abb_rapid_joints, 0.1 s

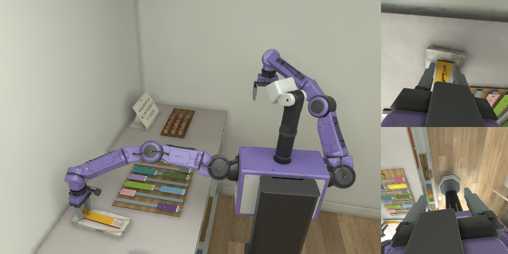R joints 146 -11 47 44 30 -132 89, 489 30 1268, 0 0 -100, 0 -100 0, 94. L joints 150 76 -102 41 70 -86 -9, -9 846 895, 0 0 -100, 97 -23 0, 47. Torso joints 729. Base. Camera -972 280 1998, 84 7 -54, 9 -100 1
T_ROB_R: MoveAbsJ [146.4,-10.9,46.7,43.6,30.5,-131.8,88.8], vmax, fine, tool0;
T_ROB_R: g_MoveTo 94.0;
T_ROB_L: MoveAbsJ [149.7,75.8,-102.5,40.5,70.0,-86.4,-9.0], vmax, fine, tool0;
T_ROB_L: g_MoveTo 47.1;
Set_torso [728.7];
Set_base [0.0,0.0,0.0];

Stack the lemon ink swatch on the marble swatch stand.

T_ROB_R: MoveAbsJ [146.3,-10.9,46.6,43.7,30.4,-131.7,88.7], vmax, fine, tool0;
T_ROB_L: MoveAbsJ [149.8,70.2,-103.5,45.8,70.6,-87.9,-9.4], vmax, fine, tool0;
